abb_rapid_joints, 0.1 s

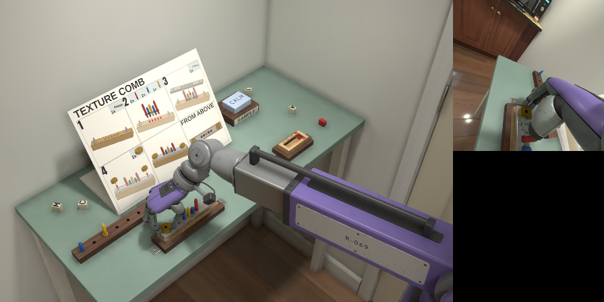R joints 0 86 106 32 -64 -60, 694 93 60, 0 0 -100, 63 78 0, 22, tips 15 28 122, 23 65 122, 6 65 122, -8 30 76, -17 31 68. Torso joints 664. Base. Camera 115 638 1030, 43 -59 -68, -81 -59 0
MoveAbsJ [0.4,85.7,105.9,31.7,-64.1,-60.0], vmax, fine, tool0;
g_MoveTo 21.9;
Set_thumb [14.9,28.3,121.7];
Set_index [23.3,64.9,122.5];
Set_middle [6.5,65.5,122.2];
Set_ring [-8.2,30.5,75.5];
Set_little [-17.4,31.3,67.5];
Set_torso [664.2];
Set_base [0.0,0.0,0.0];

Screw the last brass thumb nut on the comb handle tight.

MoveAbsJ [-1.7,85.6,82.6,23.2,-55.9,-40.7], vmax, fine, tool0;
g_MoveTo 6.7;
Set_thumb [15.7,37.1,119.8];
Set_index [22.6,61.3,121.8];
Set_middle [6.4,62.6,120.8];
Set_ring [-8.2,29.5,71.5];
Set_little [-15.4,30.3,63.5];
